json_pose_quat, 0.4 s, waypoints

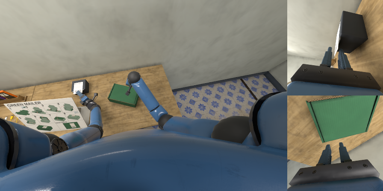R 530 45 169, 33 10 -94, 26 94 20, 28. L 550 516 78, 70 71 0, 0 0 -100, 23. Base. Camera 92 -5 879, 44 -4 -90, -8 -100 0
{"right": {"position": [0.530, 0.045, 0.169], "rotation": [0.155, 0.148, 0.974, 0.077], "gripper": 0.028}, "left": {"position": [0.550, 0.516, 0.078], "rotation": [0.656, -0.653, 0.268, -0.269], "gripper": 0.023}, "base": [0.000, 0.000, 0.000]}

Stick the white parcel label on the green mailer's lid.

{"right": {"position": [0.530, 0.044, 0.169]}, "left": {"position": [0.555, 0.522, 0.078], "rotation": [0.655, -0.654, 0.268, -0.268], "gripper": 0.000}}
